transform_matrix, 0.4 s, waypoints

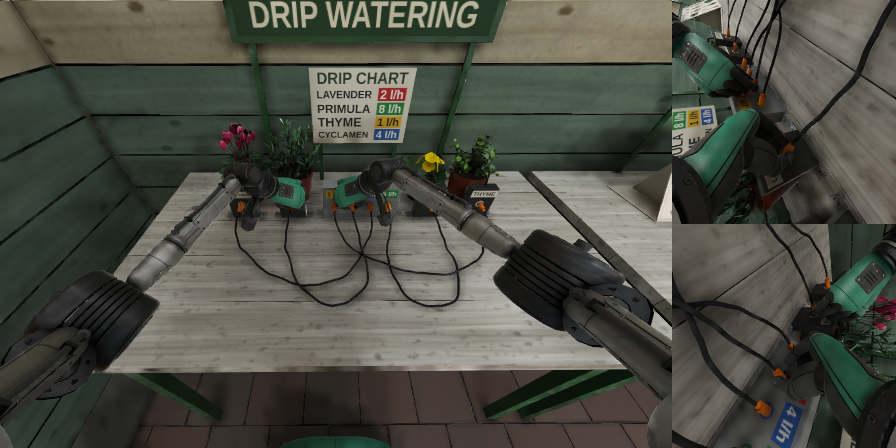R 681 -52 63, 56 -19 -81, 5 98 -20, 1, tips 15 36 124, 16 59 125, 7 45 62, -10 43 56, -21 42 51. L 684 130 62, 60 19 -77, -6 98 19, 1, tips 15 -36 124, 16 -60 125, 7 -45 62, -10 -44 56, -22 -42 51. Base. Head 0 40. Camera 110 -1 539, 72 0 -69, -1 -100 0
right matrix: -0.827 0.051 0.560 0.681 -0.069 0.979 -0.192 -0.052 -0.558 -0.198 -0.806 0.063; gripper: 0.001; thumb: 0.015 0.036 0.124; index: 0.016 0.059 0.125; middle: 0.007 0.045 0.062; ring: -0.010 0.043 0.056; little: -0.021 0.042 0.051
left matrix: -0.795 -0.058 0.604 0.684 0.070 0.980 0.185 0.130 -0.603 0.189 -0.775 0.062; gripper: 0.001; thumb: 0.015 -0.036 0.124; index: 0.016 -0.060 0.125; middle: 0.007 -0.045 0.062; ring: -0.010 -0.044 0.056; little: -0.022 -0.042 0.051
base: 0.000 0.000 0.000
head: -0.005 0.706

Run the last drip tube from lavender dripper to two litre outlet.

right matrix: -0.829 0.049 0.558 0.682 -0.071 0.979 -0.191 -0.051 -0.555 -0.198 -0.808 0.061; gripper: 0.003; thumb: 0.015 0.035 0.124; index: 0.016 0.060 0.125; middle: 0.007 0.046 0.062; little: -0.022 0.042 0.052
left matrix: -0.795 -0.058 0.604 0.685 0.070 0.980 0.185 0.129 -0.603 0.189 -0.775 0.064; gripper: 0.003; thumb: 0.015 -0.035 0.124; index: 0.016 -0.061 0.125; middle: 0.007 -0.046 0.062; ring: -0.010 -0.043 0.056; little: -0.022 -0.042 0.052
